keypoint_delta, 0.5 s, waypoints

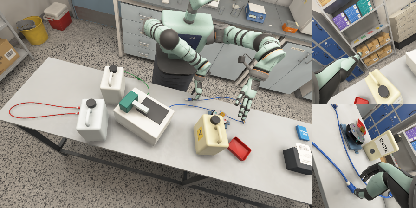R 327 803 572, -21 98 -2, 9 0 -100, 28, tips 13 19 104, 20 60 105, 6 60 105. L 383 511 353, -25 97 2, 10 0 100, 25, tips 47 -87 62, 23 -121 81, 4 -129 86. Base. Camera 853, 9 85 52, 99 -11 0

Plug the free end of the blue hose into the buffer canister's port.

R497540504499501494500501503t500500500i500499500m500500500 L499499501499501494500501503t499500500i500501501m500501501 B500500500
